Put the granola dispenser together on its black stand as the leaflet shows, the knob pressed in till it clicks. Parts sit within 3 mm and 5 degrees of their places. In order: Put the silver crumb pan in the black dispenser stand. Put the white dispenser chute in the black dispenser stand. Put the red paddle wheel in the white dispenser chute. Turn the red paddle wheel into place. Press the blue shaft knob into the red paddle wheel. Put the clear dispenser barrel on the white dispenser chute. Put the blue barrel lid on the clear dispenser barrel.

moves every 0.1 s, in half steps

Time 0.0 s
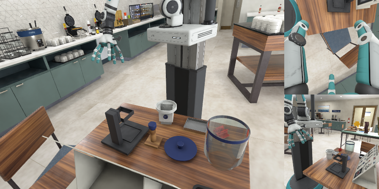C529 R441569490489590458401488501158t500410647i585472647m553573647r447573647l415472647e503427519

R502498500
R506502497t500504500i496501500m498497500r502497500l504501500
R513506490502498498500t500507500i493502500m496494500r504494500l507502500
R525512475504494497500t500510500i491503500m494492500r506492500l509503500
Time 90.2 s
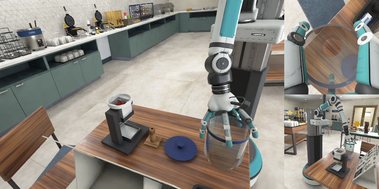C529 R567610365511593466422529555157t500414647i582473647m551570647r449570647l418474647e588463429

Rt500504500i496501500m498497500r502497500l503501500
Rt500503500i496501500m498497500r502497500l503501500
Ri496501500m497497500l503501500
Rt500502500i497501500m498497500r502497500l503501500
Rt500498500i501500499m498497499r502497499l503501499
Rm498497500r499501500l503501499
Ri501500500m498497500l503501499
Rm497496500l504501500
Rl505501500
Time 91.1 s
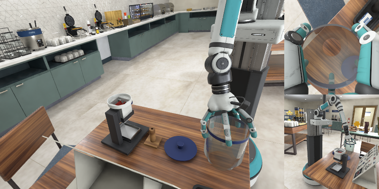C529 R567610365511593466422529555146t500416647i579474647m545561646r451567647l427476646e588463429

Rm500501500l505502500
Rt500508501i491503502m495493501r505493502l508503501
Rt500520502i474508503m484478501r515479503l525508501
Rt500531502i458514501m474465498r525465501l540513498
R500492502t500532501i455514499m472461495r528462499l545514495
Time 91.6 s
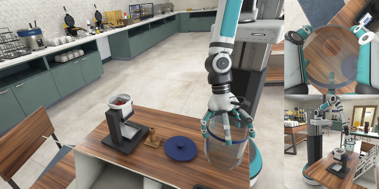C529 R567610365511593466422529555140t500421647i575476647m544561647r453565648l429477647e588463429

R500480502i457513499
R500464502m473460495r528462499l545514495
R502448504
R502444504
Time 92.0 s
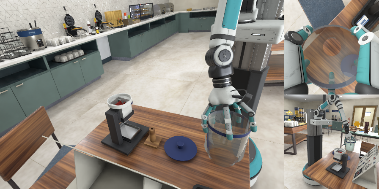C529 R567602365511593466422529555139t500422647i574477647m543561647r453565648l430478647e590458432

R500454502
R500472502
hold
R500494504
hold
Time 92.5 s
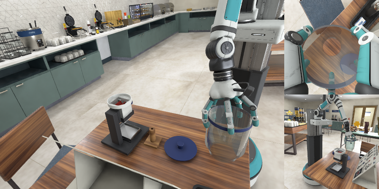C529 R567598365511593466422529555139t500422647i574477647m543561647r453565648l430478647e591454434

hold
R502496502
hold
R502496500
hold
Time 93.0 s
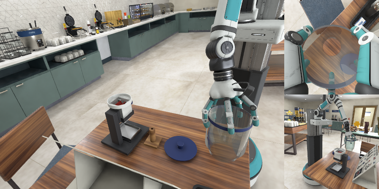C529 R567597365511593466422529555139t500422647i574477647m543561647r453565648l430478647e591454434

hold
hold
R491488507500502500500
R480480512500506500500
R463466520500512500500
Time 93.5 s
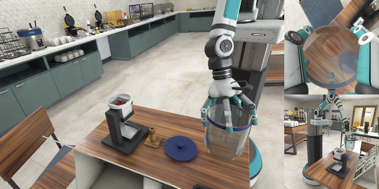C529 R565596365510593466423529557139t500422647i574477647m543561647r453565648l430478647e591453435

R451456526500518500500
R434442532500524500500i458511499m472461495l544515495
R427436538500526500500
R423430537500528500500
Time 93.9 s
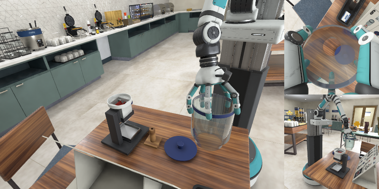C529 R552585371505593464433529568139t500422647i574477647m543562647r453565648l430478647e589447443

R423430537500528500500
R423430537502528500500
R423432537502528500500
R421432537500528500500
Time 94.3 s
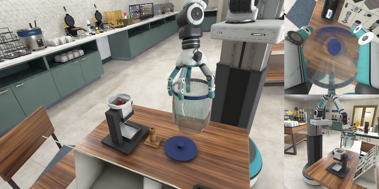C529 R535571378497594465449529581139t500422647i574477647m543562647r453565648l430478647e589441452

R421432539500528500500
R419434539500528502500
R419438539502528502500
R417440538502528500500
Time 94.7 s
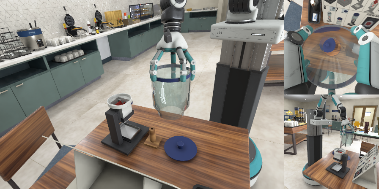C529 R517557386490594466467529590139t500422647i574477647m543562647r453565648l430478647e587438459

R415444540500528500500
R412450542500528500500
R410456544500528500500
R408466543500526502500
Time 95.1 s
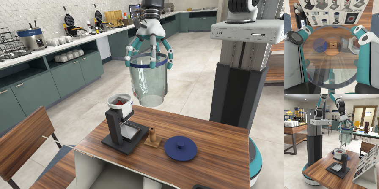C529 R498547394484594470487529595139t500422647i574477647m543562647r453565648l430478647e583439463

R406476543500528502500
R406490545502528502500
R408502543502528500500
R419514539500524500500
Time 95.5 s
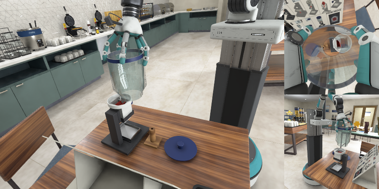C529 R477545403478594474506528596139t500422647i574477647m543562647r453565648l430478647e574446464

R434518532500520502500
R455514525500514502500
R472508515500510502500
R489502509
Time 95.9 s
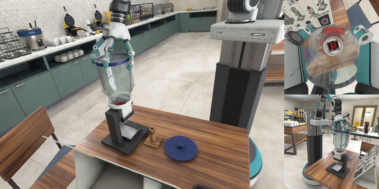C529 R466549408475594477518528594139t500422647i574477647m543562647r453565648l430478647e568452464

hold
hold
R502496500
hold
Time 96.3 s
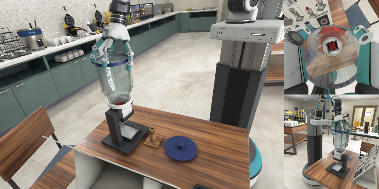C529 R466549408475594477518528594139t500422647i574477647m543562647r453565648l430478647e567452464

R502500502
R502502504
R502508504
R500512504498500502500
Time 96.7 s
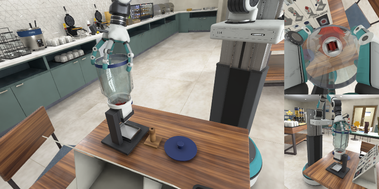C529 R465550408474594477518528594139t500422647i574477647m543562647r453565648l430478647e567453464

R502516504t499530501i459511499m471461495r528462499l544516495
R502514504
R502512502
R502510502
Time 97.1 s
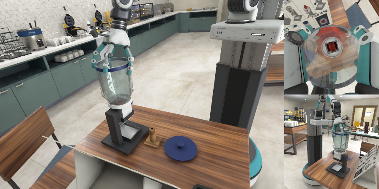C529 R465554409474594476518529594139t500422647i574477647m543562647r453565648l430479647e566454463

R502506502
R502502502t499530501
Rt499530501
Rt499530501r529461499
Rt499530501i460511499
Rt499530501l545516495
R502498502t499522501i469508501m478471499r522471501l534512498
Rt500507501i490503502m492490502r507490502l512504501
Rt500499500i500500501m500500501r500501500l499500500
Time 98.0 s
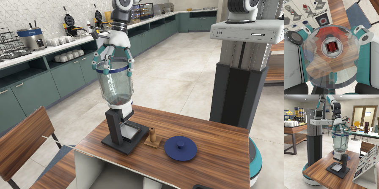C529 R465556409474594476518529594141t500421647i575477647m544562647r453566647l429478647e566454463

Rm500501500
Ri500500501r500500501
Rt500500501m500500499r500500501l500500501
Rt500498500i501499500m501501500r499501500l498499500
Rt500493500i505497500m505506500r496504500l492497500
Rt500493500i509496499m508510500r496505499l488495500
Rt500493499m507507500
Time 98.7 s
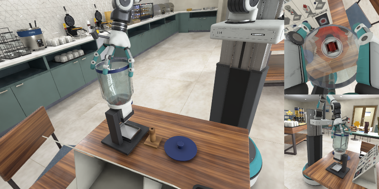C529 R465556409474594476518529594154t500415647i581475648m548568646r449570648l422476647e566454463

Ri503498499m503503500
Rt500498500l499499500
hold
hold
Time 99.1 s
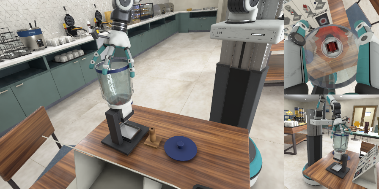C529 R465556409474594476518529594158t500409647i585472647m553573646r448572647l414473647e566454463

hold
R502490502
R502480502
R502464502
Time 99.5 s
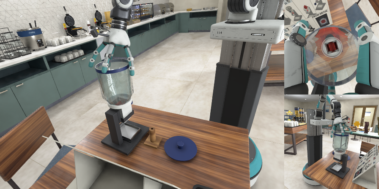C529 R465553409474594476518529594158t500410647i585472646m553573646r448572647l415472647e566454464

R502450500
R502440500
R502436502
R502438502
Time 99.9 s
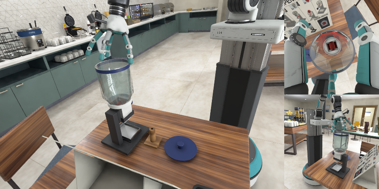C529 R465542409474594476518529594158t500410647i585472646m553573646r448572647l415472647e569450465

R502444502
R502460502
R502474502
hold
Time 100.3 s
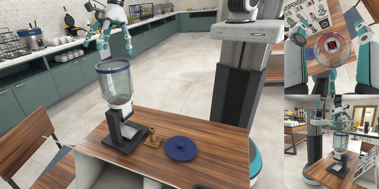C529 R465533409474594476518529594158t500410647i585472646m553573646r448572647l415472647e571448466

hold
R502498502
hold
R504498502t500502500i498501500m499498500r500499500l502500500
R512498503502498500500t500506500i495502500m497495500r503496500l505501500
R526500503504494500500t500509500i492503500m495493500r505493500l508502500
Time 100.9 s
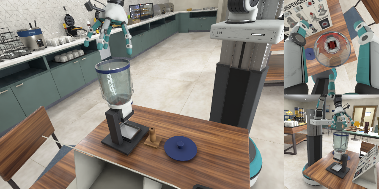C529 R466533409474594477517528594158t500412647i583473647m551571646r449571647l417473647e571447466

R548504502506490501500t500510500i491503500m494492500r506492500l509503500
R570508502508484503500t500509500i490503500m494491500r506492500l510503500
R589512500510480503500t500507500i490503500m494491500r506492500l510503500
R599518498510476503500t500506500i489504500m493491500r506492500l510504500
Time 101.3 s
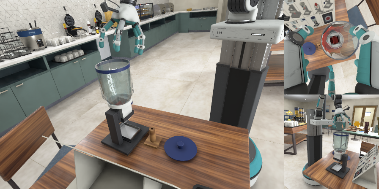C529 R480535409474594479506523597134t500424647i571477647m544560647r456561647l429477647e580439467

R600528492512474501500t500506500i489504500m493491500r506492500l510504500
R596536489512474501500t500506500i489504500m493491500r506492500l510504500
R590548485512476501500t500507500i489503500m493490500r506492500l510503500
R585556480512476503500t500508500i489503500m493490500r506491500l511503500
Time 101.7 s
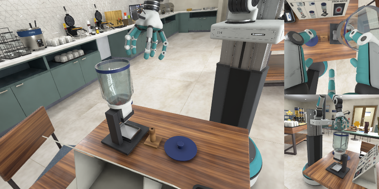C529 R500543407476595483487515598112t500432647i558481647m536549646r463551647l441481647e589433467

R575566477512474503500t500508500i489504500m493490500r506491500l511503500
R567574476512474503500t500509500i489504500m493491500r506491500l511503500
R559582475512476501500t500509500i489504500m493491500r507491500l511504500
R551586474512476501500t500508500i488504500m493490500r507491500l511504500
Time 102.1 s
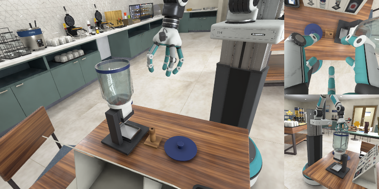C529 R515559401476596487469505595087t500443647i545485647m528538647r470541647l453485647e591435461

R544590473512474503500t500509500i488504500m493490500r507490500l511504500
R538592472512474503500t500510500i488504500m493490500r507490500l512504500
R531596474512474503500t500511500i495502500m497496500r507490500l511503500
R525598475510476503500t500511500i495502500m497496500r504495500l506502500
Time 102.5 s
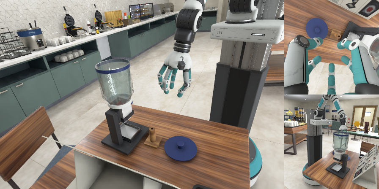C529 R523580395476597492451496587061t500454647i533490647m520528647r478529647l466489647e587444450

R523598475510476503500t500511499i497501500m498497500r503496499l504501499
R521598476510474503500t500507499
R517598476512474503500t500506500
R515600478512476503500t500505500r501499500
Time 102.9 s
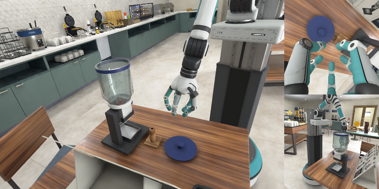C529 R527599390475597495438489577050t500464646i530491647m518525647r481526647l470490646e582458438

R511600477510476503500t500502499i497501499m498497499r502497499l503501499
R509598477510476503500t500505498i491503497m495493497r506492497l509503497
R506586481510478503500t500501500i500499500m500501500r500500501l500500501
R506572485508480503500i502499501r499502501l498499501
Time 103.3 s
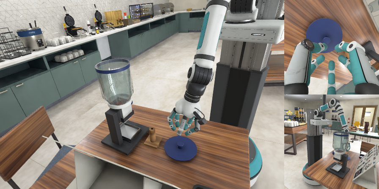C529 R530623384474597499424480562039t500470645i525492645m515521645r485521645l475492645e579476428

R503550490504486502500
R503532494502492502500
R502514498500496502500i501500500r499501500l499500500
hold
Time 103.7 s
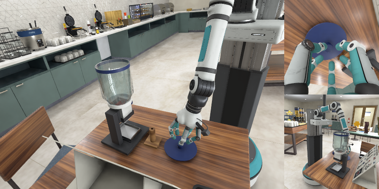C529 R530631382472596500420477556046t500469646i529491647m518525646r482525647l471490646e579483425

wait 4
R500498504
hold
hold
hold
R498502504
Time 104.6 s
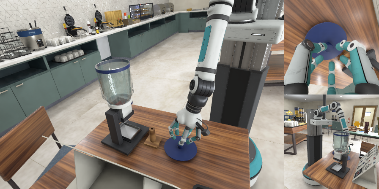C529 R530631383472596499420477556046t500469646i529491647m518525646r482525647l471490646e579483425

R498510504
R498520504
R500526504
R500530504
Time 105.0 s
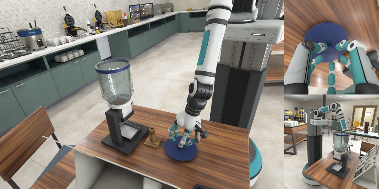C529 R529634383472596499420477556046t500469646i529491647m518525646r482525647l471490646e578487425

R500530504
R500524502
R500514502
hold
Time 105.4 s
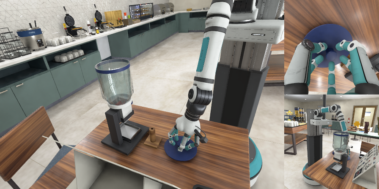C529 R529641383472596500420477556046t500469646i529491647m518525646r482525647l471490646e577492424

hold
Rt500501500i498501500m500499500r501498500l501501500
Rt500504500i495502500m498496500r503496500l504502500
Rr503496500
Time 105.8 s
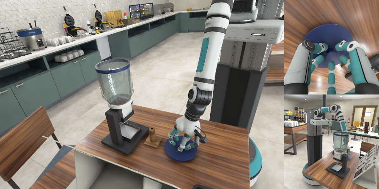C529 R529641383472596499420477556041t500471646i527492647m517523647r483523647l473492647e577492424

Rt500504500i495501500m497496500r503496500l505501500
Rt500504500i495501500m497496500r503496500l505501500
R502498502t500504500i495501500m497496500r503496500l505501500
Rt500504500i495502500m497496500r503496500l505501500
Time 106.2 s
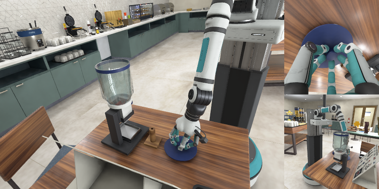C529 R529641383472596499420477556031t500476646i521493647m514519647r486519647l478493647e577492424

Rt500504501i494502500m497496500r503495500l505502500
Rt500504501i499501500m497496500r503495500l505502500
Rt500505500m497496500r501500499l505502500
Rt500506500m500500499l500500499
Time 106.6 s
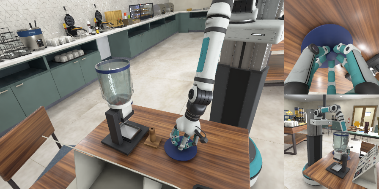C529 R529641383472596499420477556025t500480648i521493648m512517648r487517648l481494648e577492424

Rt500506496i488504494m494493495r507491494l509503495
Rt500515491i475508485m486481486r515478486l522507486
Rt500522485i467510477m480472477r521470477l531510478
R500496502t500518489i473509482m484478483r517476482l525509483
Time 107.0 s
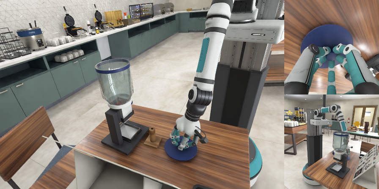C529 R529641383472596499420477556021t500482646i518494647m511515646r488515647l483494646e577492424

R500486502m485479484r517477483
R500472502l524509484
R500456502
R502446504
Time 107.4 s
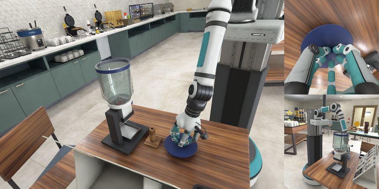C529 R529634383472596499420477556021t500482646i518494647m511515646r488516647l483494646e578487425

R502450502t500520488i470511480m483476481r519474479l527510481
R502464502t500522485i468511476m481474477r521472475l530511477
R500482502t500524484i465512473m479472474r522470472l533511474
hold
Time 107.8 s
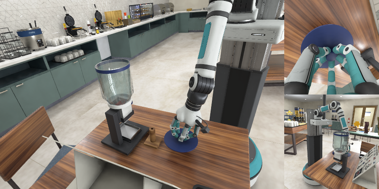C529 R529628383472596499420477556021t500483646i518494647m511515646r488516647l483495646e579481426

hold
hold
R500484504
R497470506500498500500
R491448507
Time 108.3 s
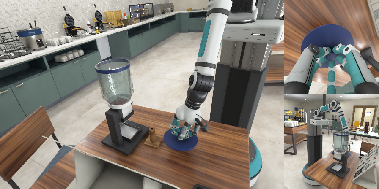C529 R529625383472596499420477556021t500483646i518494647m511515646r488516647l483494646e579478427

R487430509500496500500
R483410510500494500500
R482398512
R482392514502496498500
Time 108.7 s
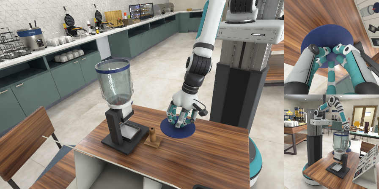C529 R526608385472596498418477553021t500483646i518494647m511515646r488516647l483494646e581465433

R480392514502494498500
R478392516500494500500
R478392517500494500500
R478392517502494498500i466513473m480471474r523470472l532512475
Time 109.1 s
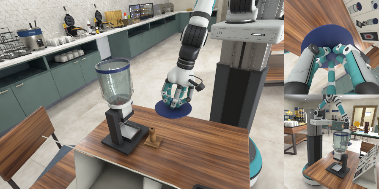C529 R521585387472596497416477549021t500483646i518494647m511515646r488516647l483494646e585451442

R476394519502494498500
R471396521500494500500
R471396525500494500500
R466398528
